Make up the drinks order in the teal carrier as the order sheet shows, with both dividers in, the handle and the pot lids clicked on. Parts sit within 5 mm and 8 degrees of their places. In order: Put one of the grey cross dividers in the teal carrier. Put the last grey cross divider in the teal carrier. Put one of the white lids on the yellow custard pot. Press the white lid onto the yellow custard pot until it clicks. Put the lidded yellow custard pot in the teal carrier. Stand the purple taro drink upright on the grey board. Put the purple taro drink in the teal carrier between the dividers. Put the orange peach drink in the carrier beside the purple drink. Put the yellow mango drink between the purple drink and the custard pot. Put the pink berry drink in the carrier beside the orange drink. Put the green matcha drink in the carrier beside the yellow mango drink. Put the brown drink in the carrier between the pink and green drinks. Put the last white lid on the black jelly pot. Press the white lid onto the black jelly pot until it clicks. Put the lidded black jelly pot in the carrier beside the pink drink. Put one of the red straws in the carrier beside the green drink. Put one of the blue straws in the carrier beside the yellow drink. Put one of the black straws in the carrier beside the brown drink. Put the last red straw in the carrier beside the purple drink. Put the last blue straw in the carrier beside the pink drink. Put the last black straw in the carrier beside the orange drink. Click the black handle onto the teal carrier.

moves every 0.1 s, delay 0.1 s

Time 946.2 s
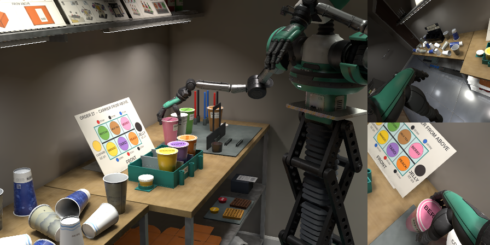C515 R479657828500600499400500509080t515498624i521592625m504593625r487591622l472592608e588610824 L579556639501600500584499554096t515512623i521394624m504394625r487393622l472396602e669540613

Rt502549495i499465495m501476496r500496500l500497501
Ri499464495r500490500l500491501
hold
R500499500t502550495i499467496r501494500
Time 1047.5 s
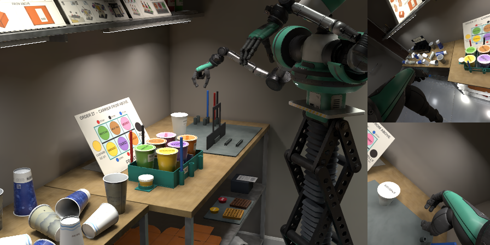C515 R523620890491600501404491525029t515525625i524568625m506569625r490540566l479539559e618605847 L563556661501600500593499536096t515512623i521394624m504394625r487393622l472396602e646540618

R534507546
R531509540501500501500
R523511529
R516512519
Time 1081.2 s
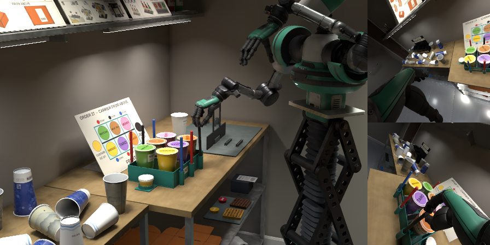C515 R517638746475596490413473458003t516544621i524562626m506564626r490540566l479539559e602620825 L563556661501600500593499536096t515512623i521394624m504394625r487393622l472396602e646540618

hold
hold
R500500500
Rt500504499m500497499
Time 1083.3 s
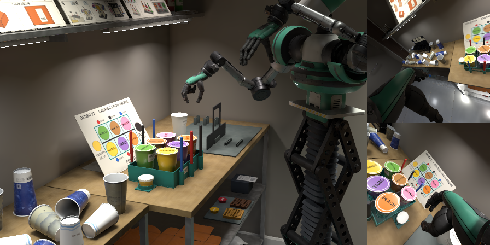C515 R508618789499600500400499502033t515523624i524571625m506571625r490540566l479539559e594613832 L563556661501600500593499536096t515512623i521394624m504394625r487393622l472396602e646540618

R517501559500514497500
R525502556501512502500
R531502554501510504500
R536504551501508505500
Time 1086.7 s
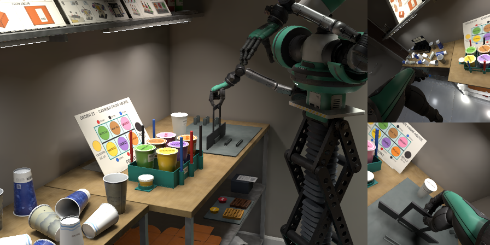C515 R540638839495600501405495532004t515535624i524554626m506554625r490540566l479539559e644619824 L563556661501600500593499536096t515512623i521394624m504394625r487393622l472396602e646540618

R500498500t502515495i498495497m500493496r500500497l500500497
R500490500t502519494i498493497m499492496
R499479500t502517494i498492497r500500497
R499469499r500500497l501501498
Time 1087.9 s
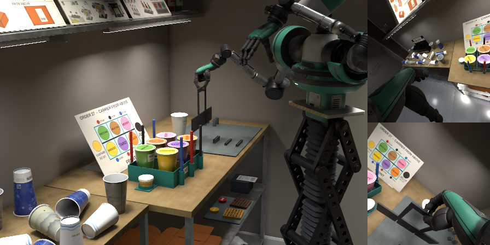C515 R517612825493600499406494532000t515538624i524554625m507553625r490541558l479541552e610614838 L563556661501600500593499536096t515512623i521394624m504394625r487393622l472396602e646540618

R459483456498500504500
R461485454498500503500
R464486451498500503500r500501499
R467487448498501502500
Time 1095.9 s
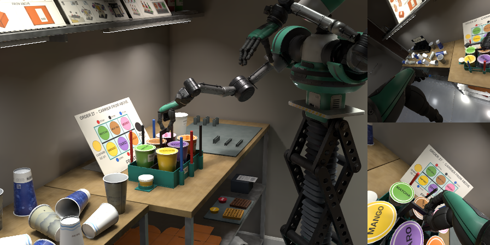C515 R479639734495600503408494538000t516539624i525553625m509552625r490543556l478541551e565604784 L562556662501600500593499536096t515512623i521394624m504394625r487393622l472396602e645540618

R501490499t500499500m500501500
R501492500t500499500i500502500m500502500
R501488501t500499499i500502500m500502499
R501478502t500498499i500502499m500502499e494493503
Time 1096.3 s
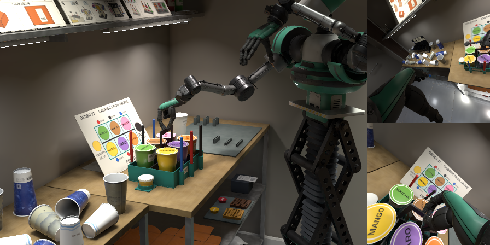C515 R479635734494600503408493538004t516536624i525556625m509555626r490543556l478541551e564603784 L563556661501600500593499536096t515512623i521394624m504394625r487393622l472396602e646540618

R504467508t500492500i500508500m500510499r500499502l500500502
R508462517t500486501i499513500m499515500r500497504l500499503
R514468530t500484501i499516501m498516500r500498506l501498506
R519478540t500491500r500499504
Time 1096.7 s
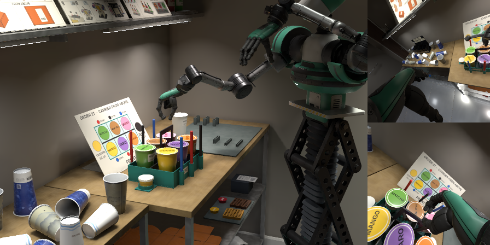C515 R480623737494600503408493538020t516529624i525564625m509564625r490541558l478541553e562602787 L563556661501600500593499536096t515512623i521394624m504394625r487393622l472396602e646540618

R521483545m498505500l500500503
R521484546m499501500r500500502l500500502
R520485545r500500502l500500502
R519486543r500500502e512501538
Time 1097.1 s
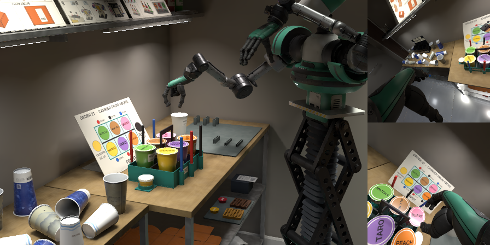C515 R488615755494600503408493538040t516520624i524574626m507575625r490540563l478540558e565605802 L563556661501600500593499536096t515512623i521394624m504394625r487393622l472396602e646540618

R516488535r500500502
R512491526
R507496514
hold
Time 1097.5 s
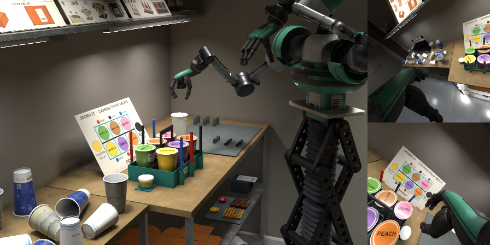C515 R495609769494600503408493538040t515520624i524574626m507574625r490540566l479540559e570605815 L563556661501600500593499536096t515512623i521394624m504394625r487393622l472396602e646540618

hold
R500500500
hold
hold
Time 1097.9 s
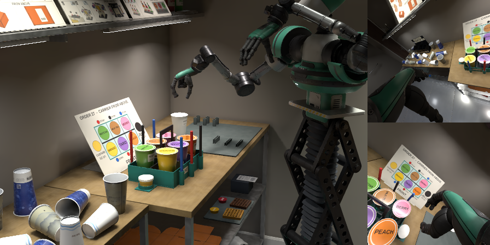C515 R495609771494600503408494538040t515520624i524574626m507574625r490540566l479540559e570605816 L563556661501600500593499536096t515512623i521394624m504394625r487393622l472396602e646540618

hold
hold
hold
hold
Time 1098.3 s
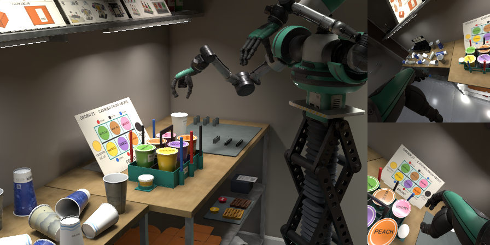C515 R495609771495600503408494538040t515520624i524574626m507574625r490540566l479540559e570605816 L563556661501600500593499536096t515512623i521394624m504394625r487393622l472396602e646540618

hold
hold
hold
hold
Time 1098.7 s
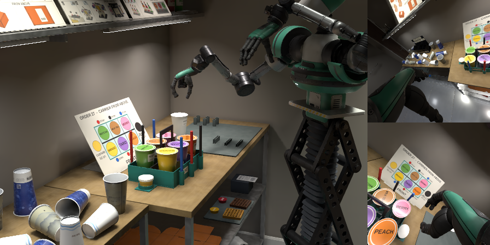C515 R495609771495600503408494538040t515520624i524574626m507574625r490540566l479540559e570605816 L563556661501600500593499536096t515512623i521394624m504394625r487393622l472396602e646540618

done
